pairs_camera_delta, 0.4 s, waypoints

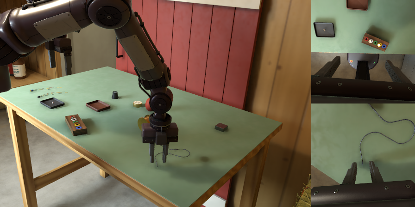R 8 180 966, -5 92 39, 99 -1 13, 30. L -368 -137 1137, -5 92 39, 71 31 -64, 110. Camera 573, 4 -92 -39

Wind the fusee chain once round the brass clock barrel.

R: position x=-1 y=-1 z=-1 | L: position x=-1 y=-1 z=+1 rotation rx=+0.0 ry=+0.0 rz=-0.1
